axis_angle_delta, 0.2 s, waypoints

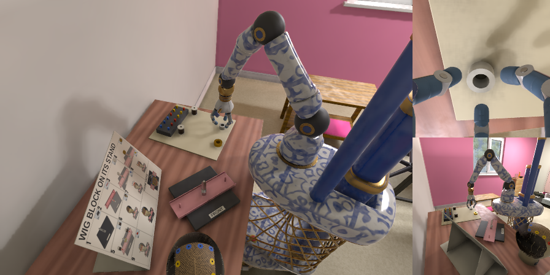R 447 -90 49, 0 0 -100, 92 -39 0, 48, tips 0 -32 146, 28 16 146, -28 16 146. Base. Camera 51 697 823, 37 -59 -71, -84 -55 2

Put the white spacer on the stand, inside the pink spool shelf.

position: 0.0 0.0 -2.0; rotation: -0.45 -0.14 0.88 0.5; gripper: 4.9; thumb: 0.0 0.0 0.0; index: 0.0 0.0 0.0; middle: 0.0 0.0 0.0
base: 0.1 -0.1 0.0
